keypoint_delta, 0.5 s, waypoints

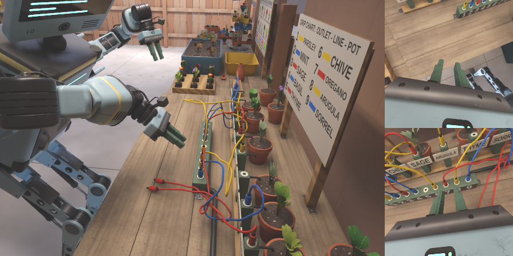R -29 443 673, 76 65 -7, -12 3 -99, 24. L -154 305 1174, 35 89 -29, -64 1 -77, 27. Base. Camera 1370, 1 50 86, 100 -2 0

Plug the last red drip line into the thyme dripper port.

R527486439399569527390575519 L500500500
